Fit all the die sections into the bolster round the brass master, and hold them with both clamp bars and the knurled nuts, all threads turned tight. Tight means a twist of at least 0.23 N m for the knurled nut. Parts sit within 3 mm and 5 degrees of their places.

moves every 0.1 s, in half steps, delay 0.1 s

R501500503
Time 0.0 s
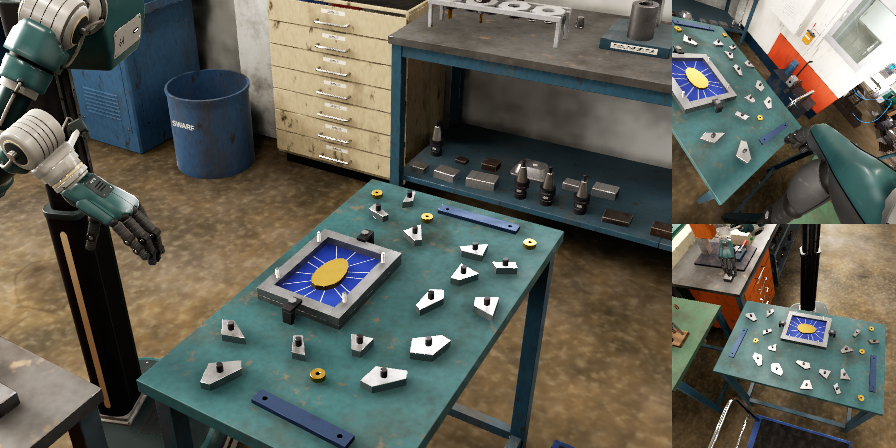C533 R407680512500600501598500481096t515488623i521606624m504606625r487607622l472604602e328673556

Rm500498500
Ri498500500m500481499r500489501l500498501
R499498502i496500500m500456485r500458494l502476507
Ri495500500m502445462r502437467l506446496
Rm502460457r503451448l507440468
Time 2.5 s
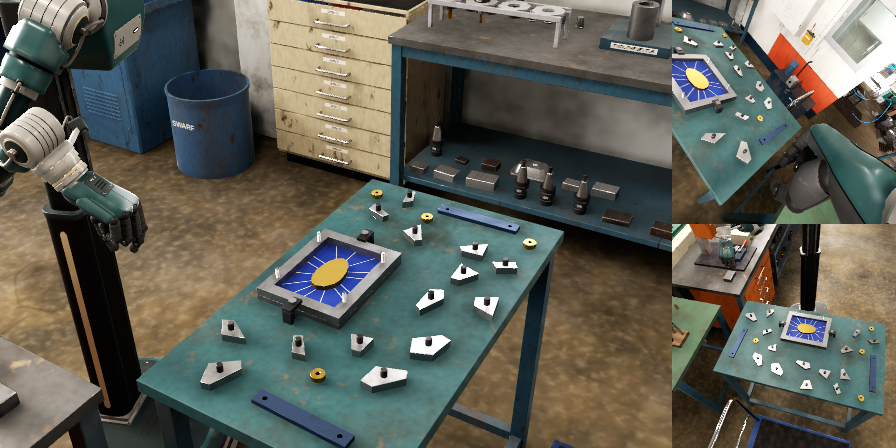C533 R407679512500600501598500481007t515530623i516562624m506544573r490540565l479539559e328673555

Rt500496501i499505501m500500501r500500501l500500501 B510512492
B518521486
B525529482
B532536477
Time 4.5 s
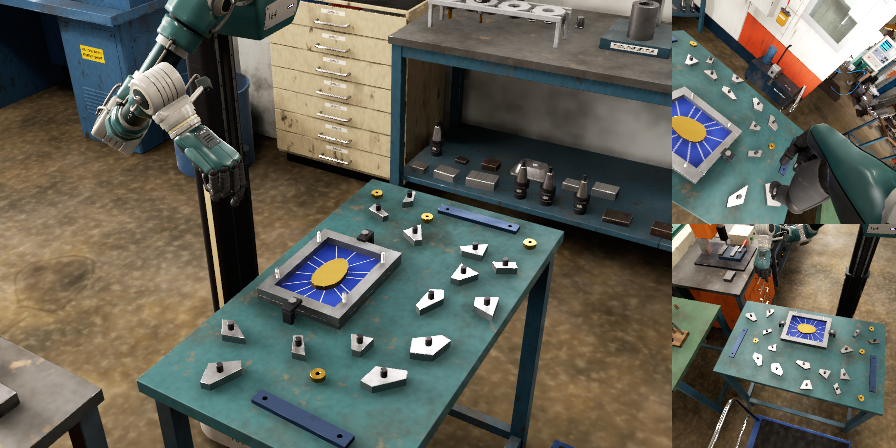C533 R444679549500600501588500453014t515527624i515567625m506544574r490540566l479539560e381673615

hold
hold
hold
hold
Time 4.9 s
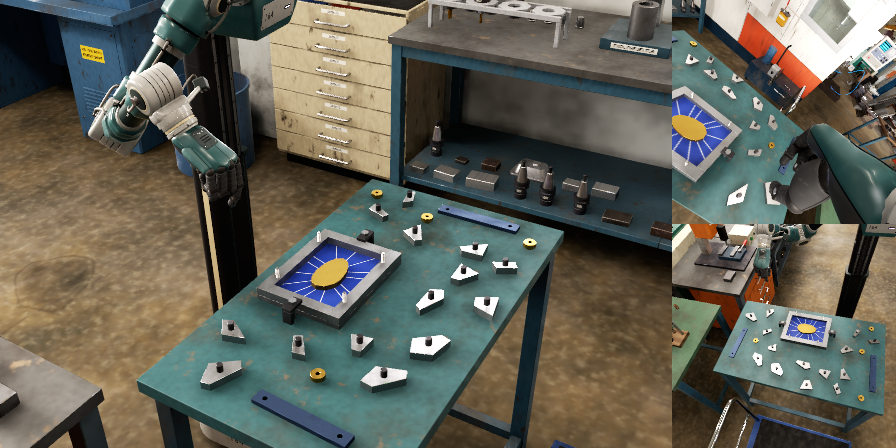C533 R443679550500600501588500453014t515527624i515567625m506544574r490540566l479539560e381673615

hold
hold
hold
R506500502
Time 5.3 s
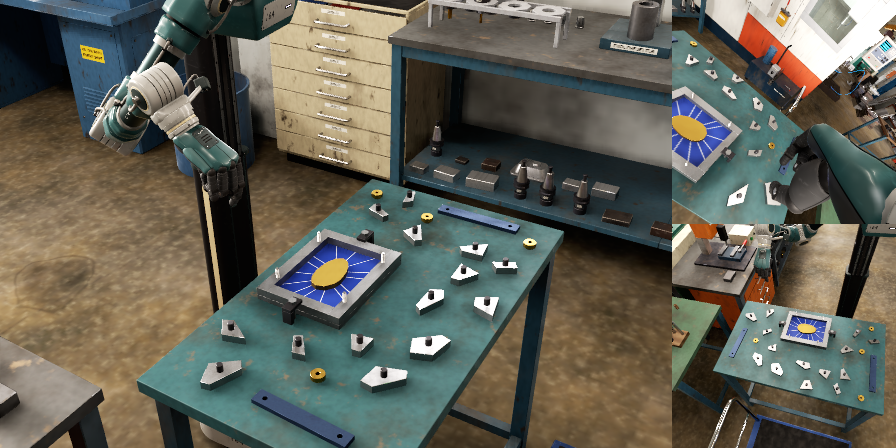C533 R443679550500600501588500453014t515527624i515567625m506544574r490540566l479539560e381673615

R512500502499500497500
R521502501
R530504498498500495500
R539504497496500494500
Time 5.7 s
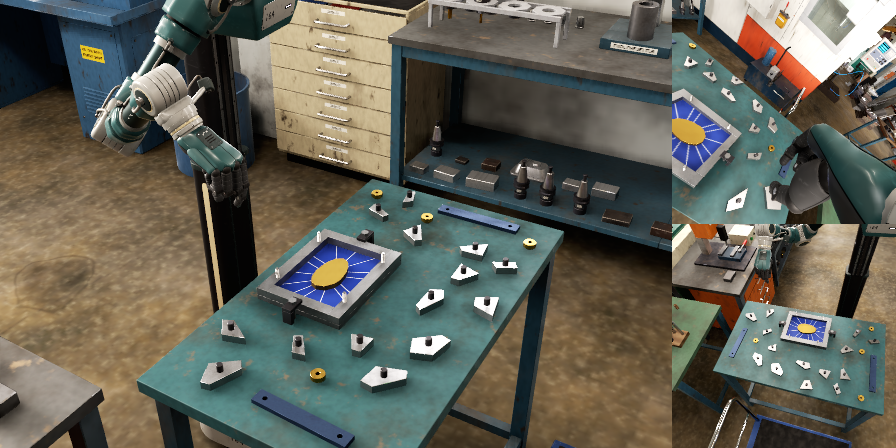C533 R447679549502600500588498453014t515527624i515567625m506544574r490540566l479539560e382673614

R549506499496500492500
R560506498495500490500
R568506499496500488500e523510489
R577502500495500485500e524508487
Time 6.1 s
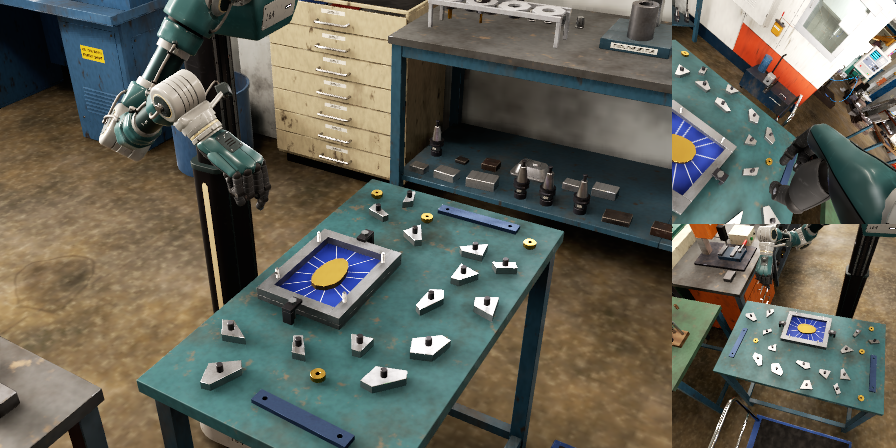C533 R457681548508600498588492453014t515527624i515567625m506544574r490540566l479539560e386675613

R587500501493498483500e528510487
R598496505492498480500e535514485
R607490511491498478500e538514484
R615484516490496475500e540512484
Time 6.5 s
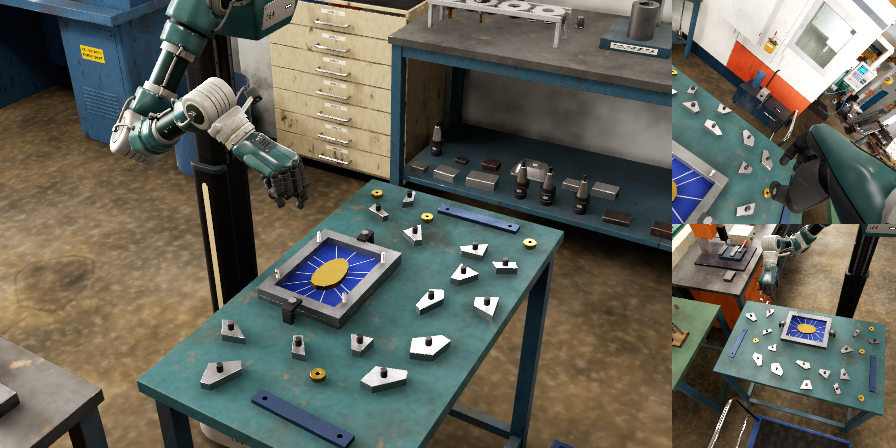C533 R476680548520598494587480454014t515527624i515567625m506544574r490540566l479539560e392677610

R622478522489494471500e542510483
R629470531490494469500e545510482
R631464543491492465500e547510481
R634454554490488462500e549506481
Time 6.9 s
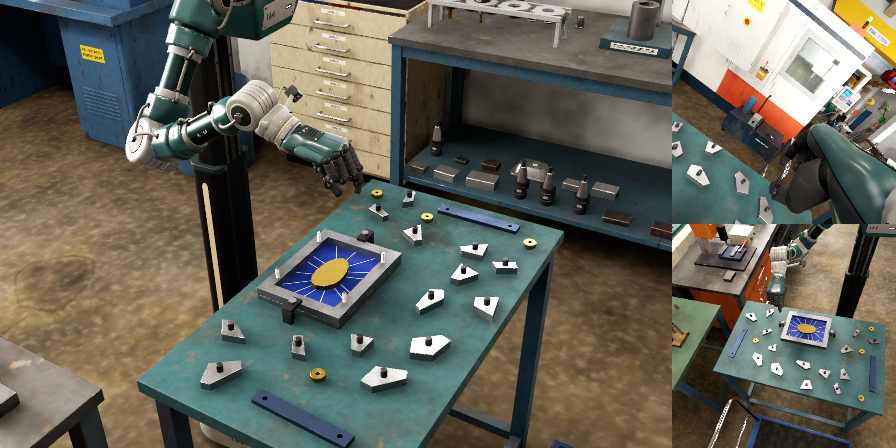C533 R502675553539591488582460460014t515527624i515567625m506544574r490540566l479539560e401679606

R633448567491486461500e550504480
R630440581491484459500e552502478
R625434596492480457500e553500477
R618426608493476455500e554496475
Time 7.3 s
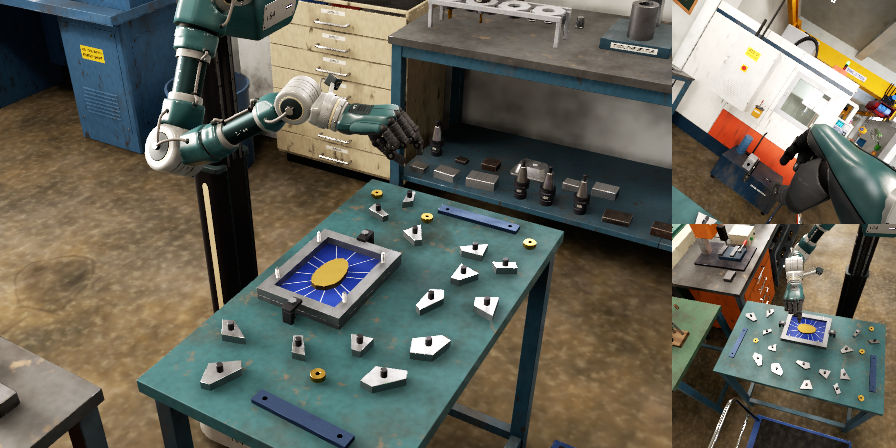C533 R534661569566574489570434473014t515527624i515567625m506544574r490540566l479539560e414681600

R610424614491474454500e554490473
R599426614487472453500e556486469
R591430613483472453500e559480466
R580436616476470455500e560474462
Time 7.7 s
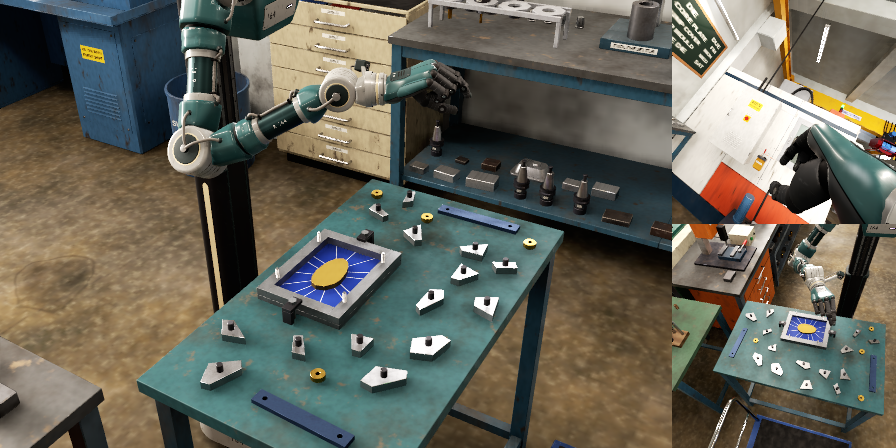C533 R553647589585552497552415489014t515527624i515567625m506544574r490540566l479539560e424679596

R568444624471466456500e561466460
R551458635468460459500
R533474646467452463500
R514492652463446466500e558454461
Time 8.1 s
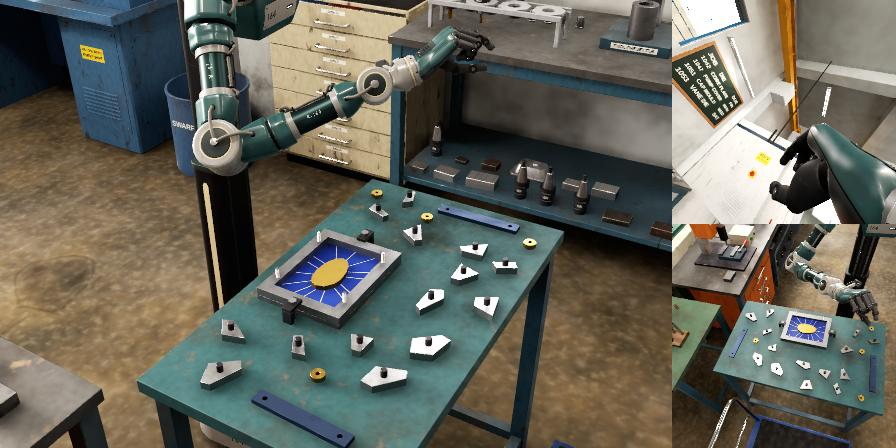C533 R567636616596526512524404517014t515527624i515567625m506544574r490540566l479539560e437674590

R495512651461440471500e557448461
R476532649458436476500e557444465
R461542643453432477500e562440469
R449544637447428475500
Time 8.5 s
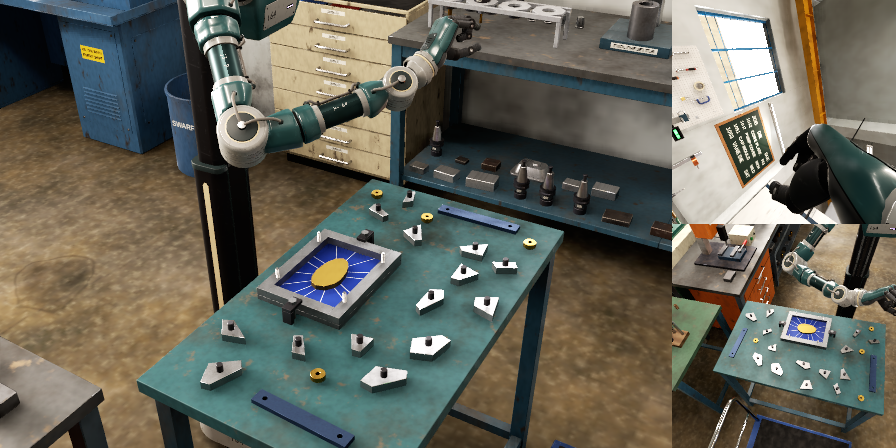C533 R563640651585516550487414550014t515527624i515567625m506544574r490540566l479539560e452662582

R443542622446428472500
R441542600444430472500
R440544578443432475500e582422496
R442548554442434477500e579414499
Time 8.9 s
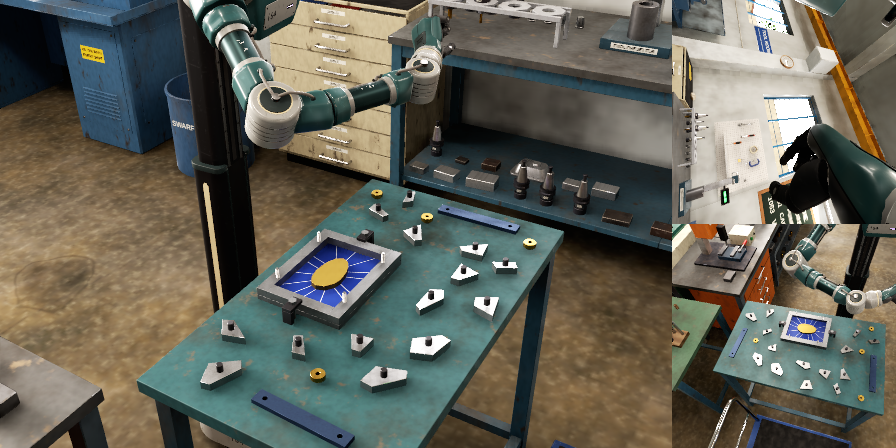C533 R550650673558527577444444561014t515527624i515567625m506544574r490540566l479539560e467648579

R448548532444436480500e576414506
R454546509443440482500e569412510
R463542491442444484500e563412514
R470538472443448486500e555414518
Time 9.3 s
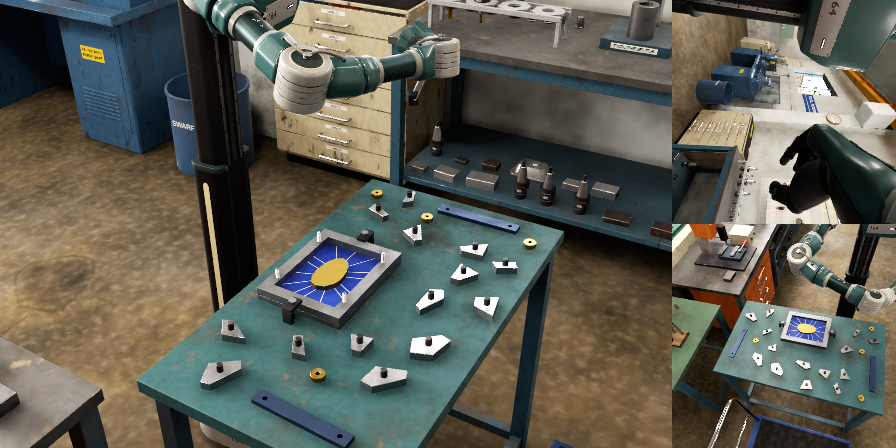C533 R540660675532549581418472550014t515527624i515567625m506544574r490540566l479539560e478635580

R477532458444452491500e549416522
R484524443443456492500e542416524
R490516433444462495500e534420523
R495506426448466498500e531424526
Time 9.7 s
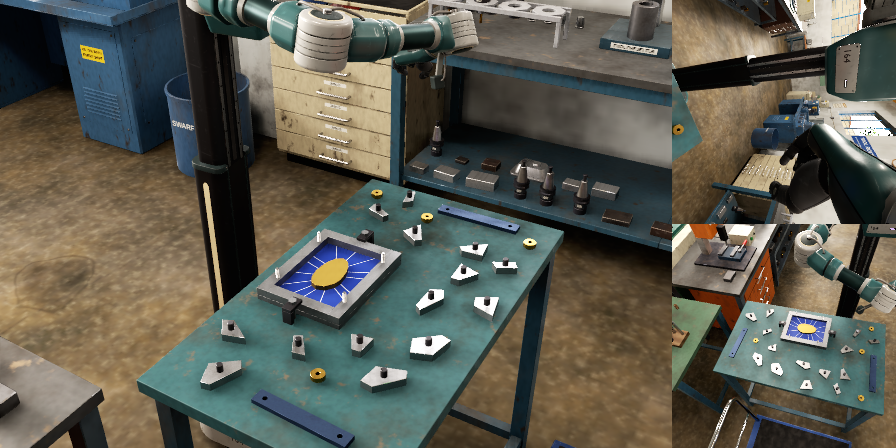C533 R535668662512579560403496524014t515527624i515567625m506544574r490540566l479539560e489614585

R499496425449470499500e525430526
R501486426451474500500e522434527
R502482430455480501500e517440525
R504476436459484502500
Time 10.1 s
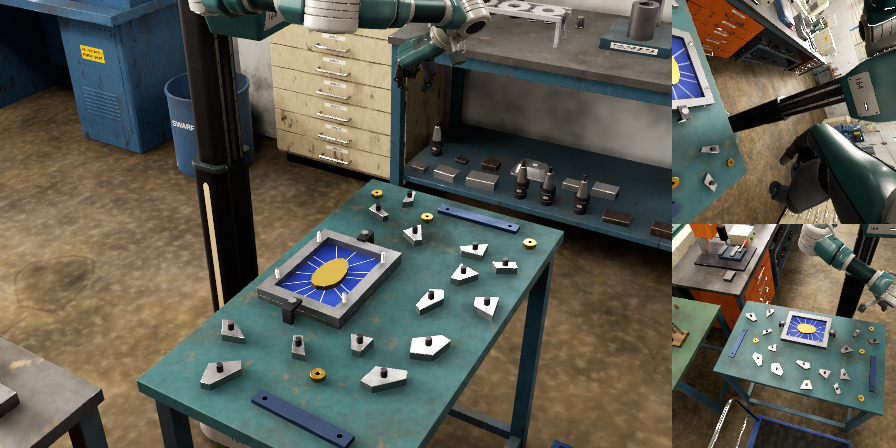C533 R535667644503595532400501507014t515527624i515567625m506544574r490540566l479539560e493601589

R506474443463486502500
R505472451468490501500
R502474458474492501500e507466517
R501478467478494503500
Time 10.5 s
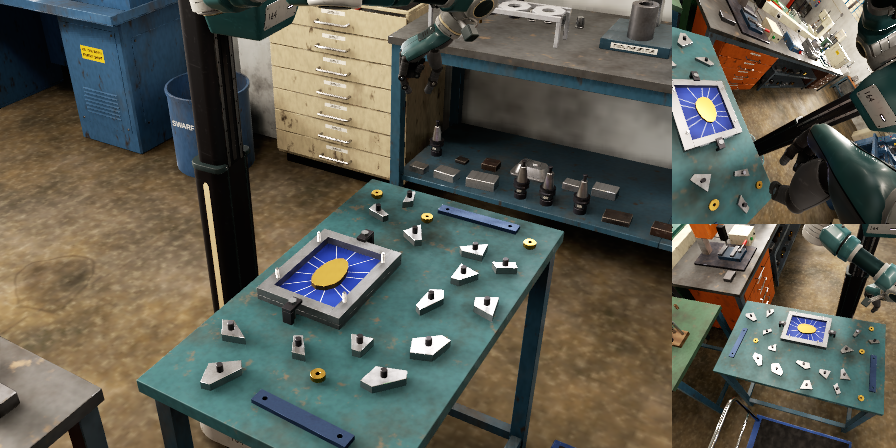C533 R537663633501599511400501500014t515527624i515567625m506544574r490540566l479539560e494594592

R502482477482496502500
R500486487489498500500
R500492494494498500500
hold
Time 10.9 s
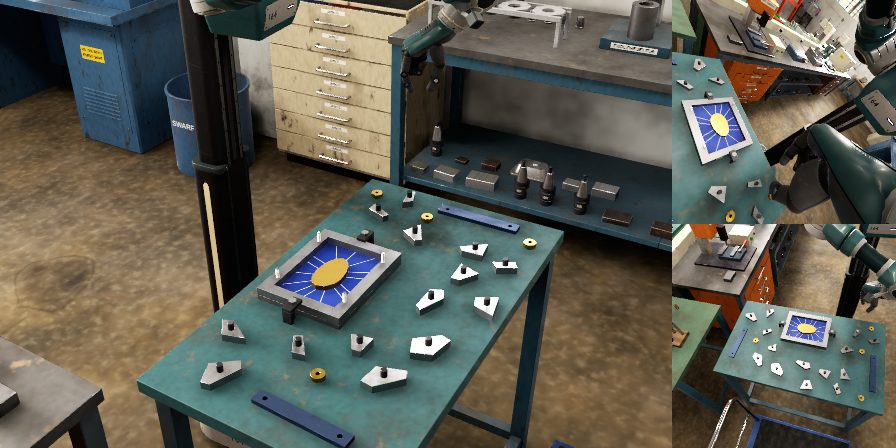C533 R537659627500600501400500497014t515527624i515567625m506544574r490540566l479539560e494590594

R499500504
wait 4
R496500505
hold
R497498503
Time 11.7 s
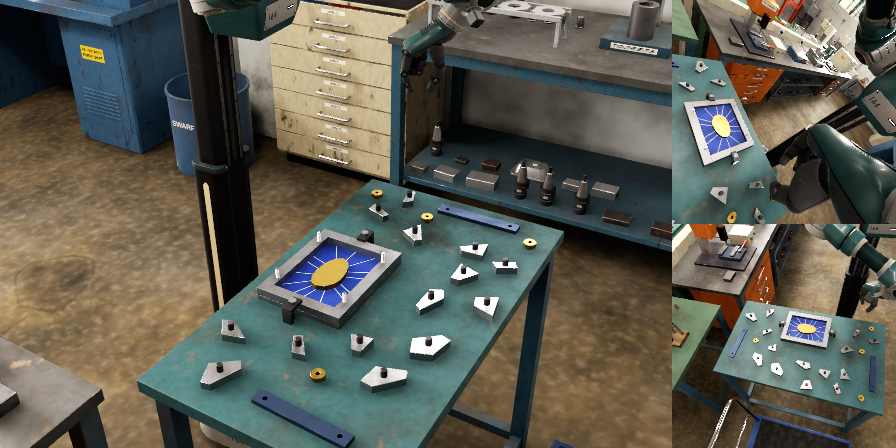C533 R537659627500600500400500496014t515527624i515567625m506544574r490540566l479539560e494589594

hold
hold
R499500504
R499504504
R499512504e501512503
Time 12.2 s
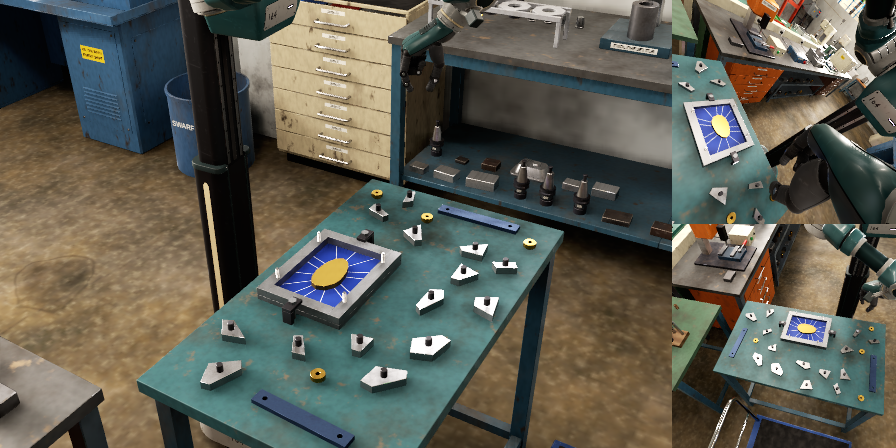C533 R537659627500600500400500496014t515527624i515567625m506544574r490540566l479539560e494589594

R499520504e501522503
R499530504e502534501
R499536504e502540501
R499548504e502548501
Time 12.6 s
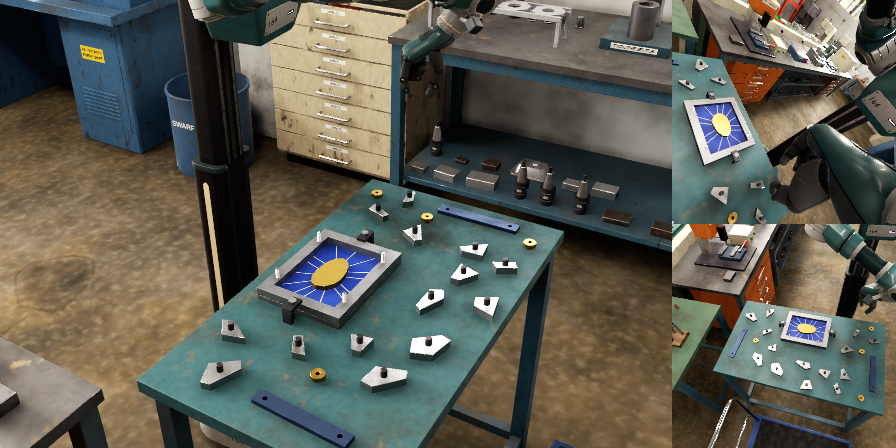C533 R537663627500600500400500496014t515527624i515567625m506544574r490540566l479539560e494593594

R499554504e504552501
R499550504e504550501
R499546502e502546501
R499540504e502544501
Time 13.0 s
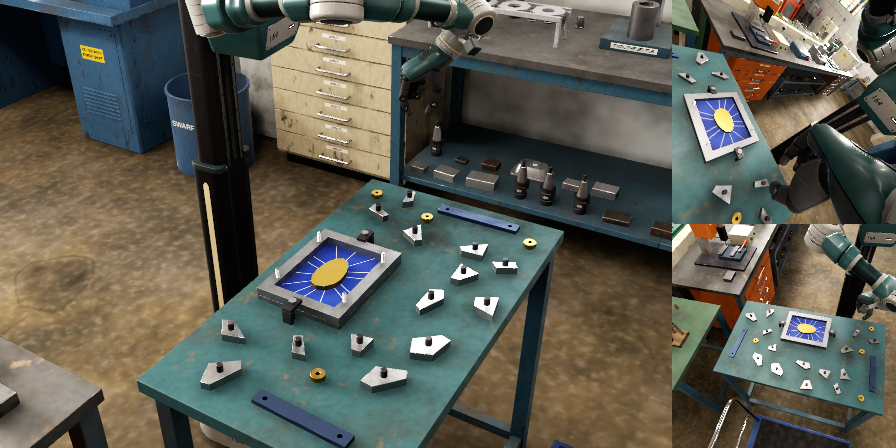C533 R537674627500600500400500496014t515527624i515567625m506544574r490540566l479539560e495603594

R499536504e502542501
R499534504e502540501
R499534502e501538503
R499542502e501544503
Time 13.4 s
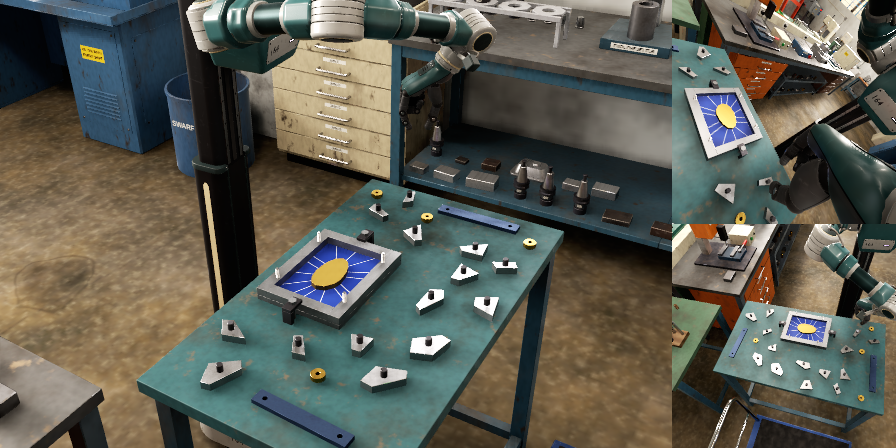C533 R537682627500600500400500496014t515527624i515567625m506544574r490540566l479539560e495611594

R499546504e502548501
R499542504e502544501
R499536504e502540501
R499534504e501538503
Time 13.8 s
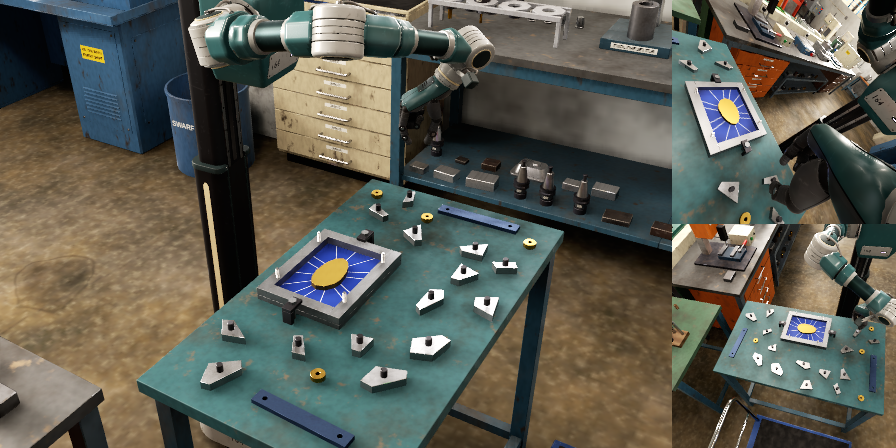C533 R537691627500600500400500496014t515527624i515567625m506544574r490540566l479539560e495619594

R499538504e502542501
R499538502e502540501
R499534502e500538500
R499538504e500540500
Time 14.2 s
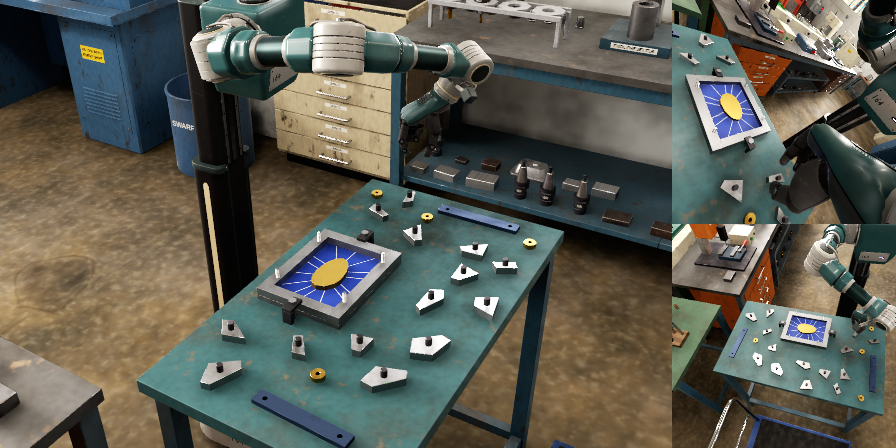C533 R537698627500600500400500496014t515527624i515567625m506544574r490540566l479539560e495627594

R499536504e500540500
R499534504e502538501
R499530502e499534502
R499538502e499540502
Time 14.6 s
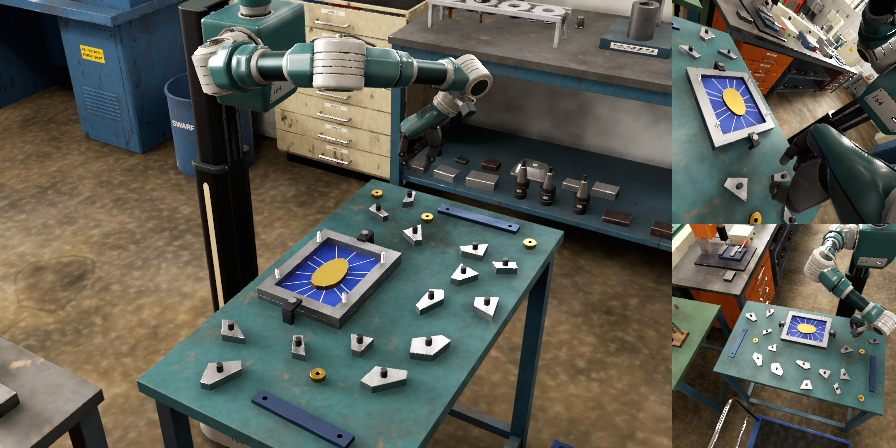C533 R537706627500600500400500496014t515527624i515567625m506544574r490540566l479539560e495635594

R499546504e502548501
R499542504e502544501
R499538504e500540500
R499538502e500542500
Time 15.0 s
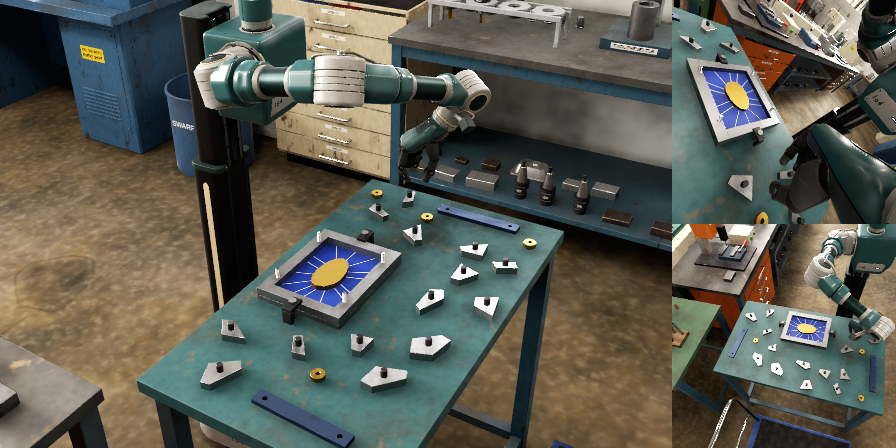C533 R537714627500600500400500496014t515527624i515567625m506544574r490540566l479539560e495643594

R499538502e500542500
R499536502e500540500
R499532504e500538500
R499526504e499534502
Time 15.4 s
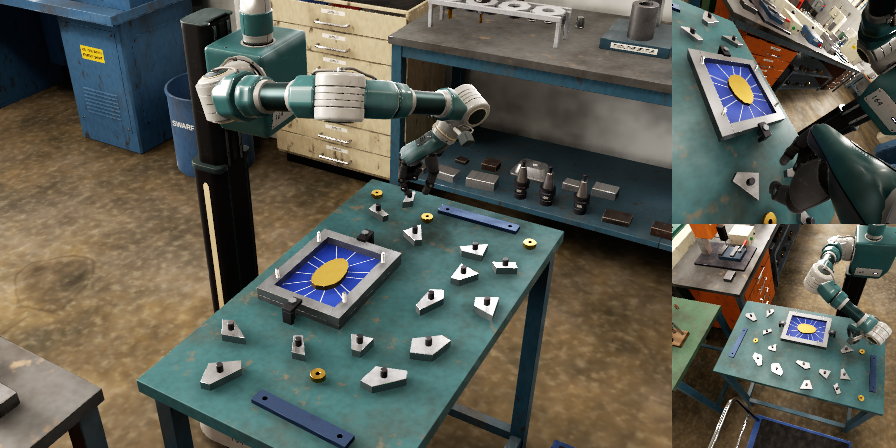C533 R537723627500600500400500496014t515527624i515567625m506544574r490540566l479539560e495653594

R499516504e499522502
hold
hold
hold
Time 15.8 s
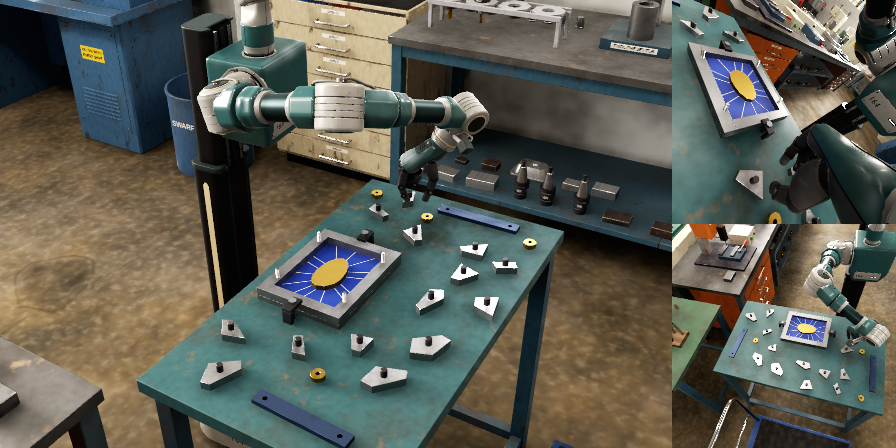C533 R537726627500600500400500496014t515527624i515567625m506544574r490540566l479539560e494655594

hold
hold
R498514499
R497530497498498499500
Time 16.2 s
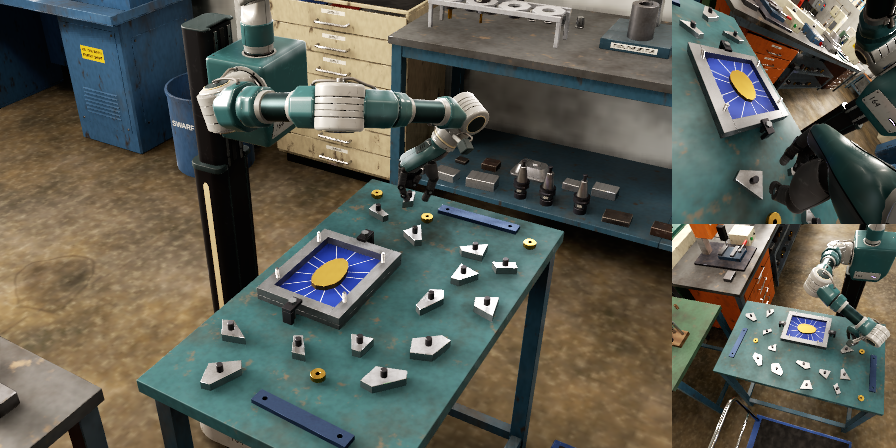C533 R537726627500600500400500496014t515527624i515567625m506544574r490540566l479539560e494655594

R497550497
R497558501
R497556501498500499500
R499542502
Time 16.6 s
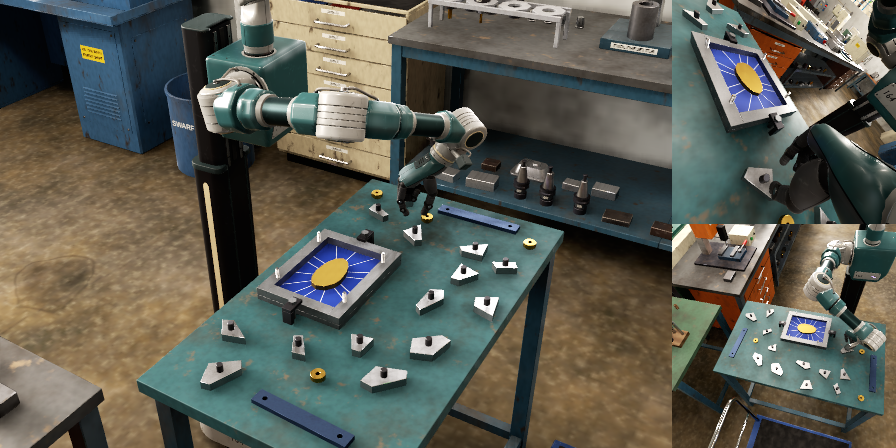C533 R536736627500600500400500496014t515527624i515567625m506544574r490540566l479539560e495660594

R499524504
hold
hold
hold
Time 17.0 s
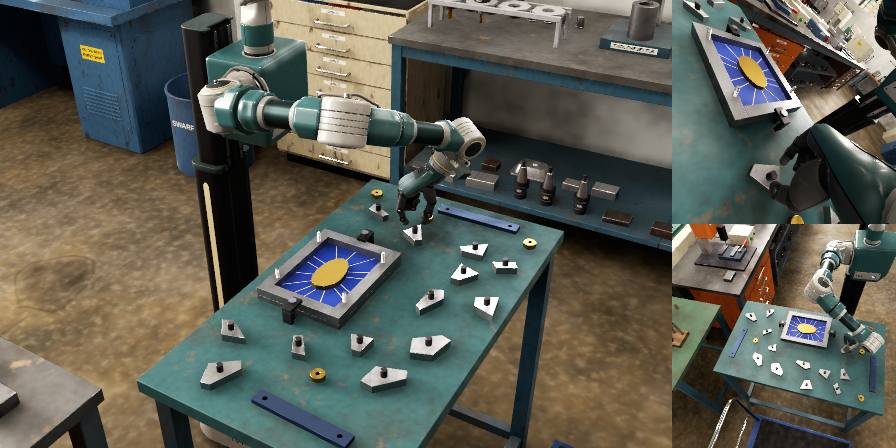C533 R536741627500600499400500495014t515527624i515567625m506544574r490540566l479539560e496663594

R499498502
hold
R500498500
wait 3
R499512502498498499500t500505500i500496500
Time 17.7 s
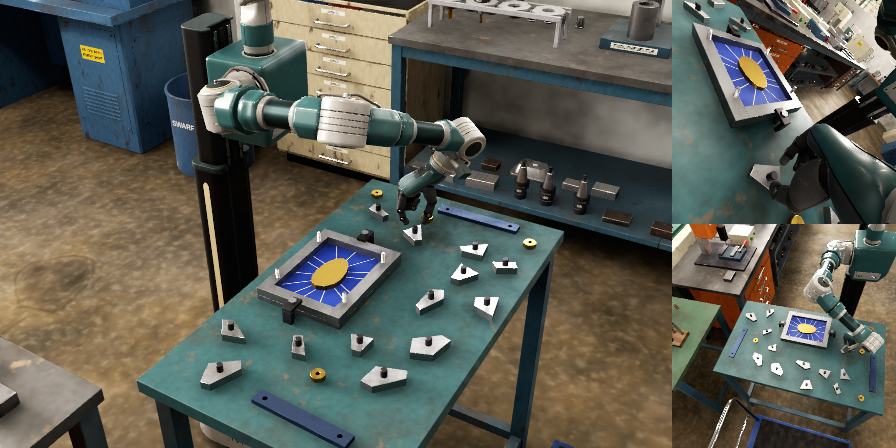C533 R536740626500600499400500495014t515527624i515567625m506544574r490540566l479539560e496663594

R499524502
R499528502499498502500t500505500i500496500
R499520502t500504500i501496500
R499512502t500504500i501496500
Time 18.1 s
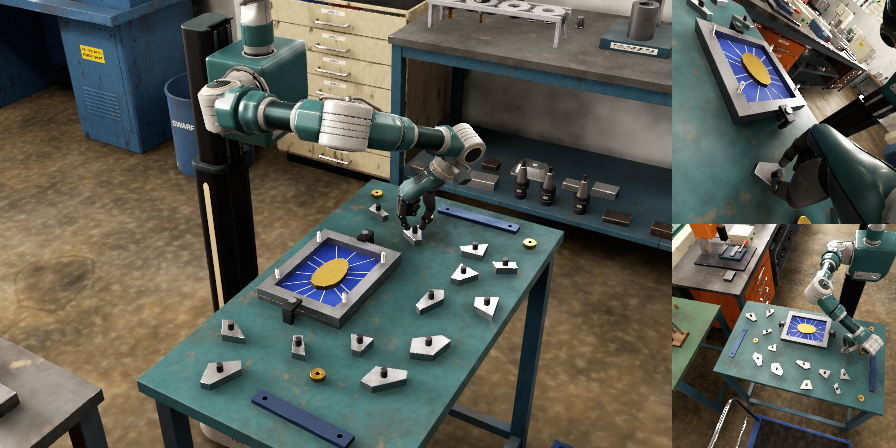C533 R537745626500600499400500494006t515532624i516562625m506544574r490540566l479539560e497666595

R499506504t499504500i500496500
Rt500499500i500496500
Ri500496500
Rt500504499i500499499
Rt500510498i500496498m500500498r500500498l500500498
Ri501495498m500500497r500500497
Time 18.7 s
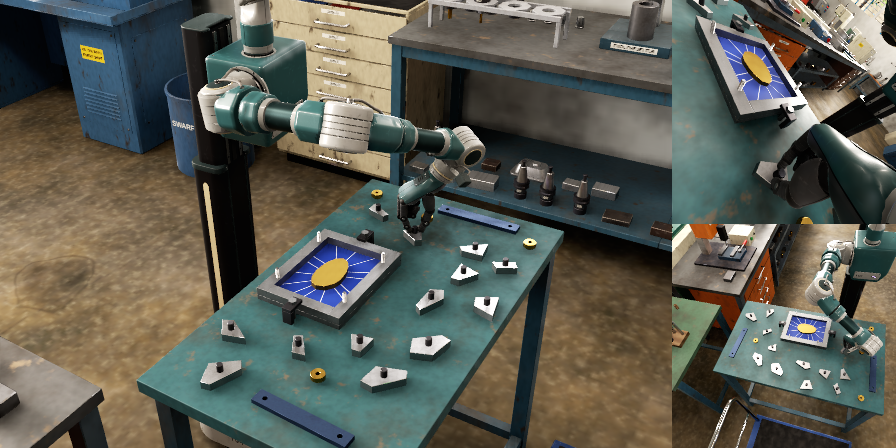C533 R536746626500600499400500494003t515533625i516558625m506544574r490540566l479539560e498666595

R499502502m500500497l501500497
Rm500500497r500500497
Ri501494498m500500497r500500497l501500498
Rt500509497i501492497m500500497r500500497l500500498
